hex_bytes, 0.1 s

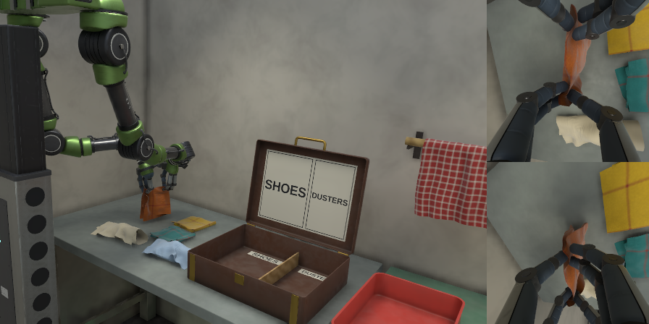R -336 588 1907, -24 96 17, 63 29 -72, 0, tips 0 -8 146, 12 11 146, -12 7 148. L -409 589 1841, -3 94 34, 64 28 -72, 0, tips 0 7 143, 12 -8 147, -12 -12 145. Base. Camera 1532, 1 23 97, 100 -5 0

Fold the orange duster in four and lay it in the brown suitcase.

7F782B7817FD826880FFF8008008008008008008008008008127FF7A07E682A882FFF800800800800800800800800800800800800
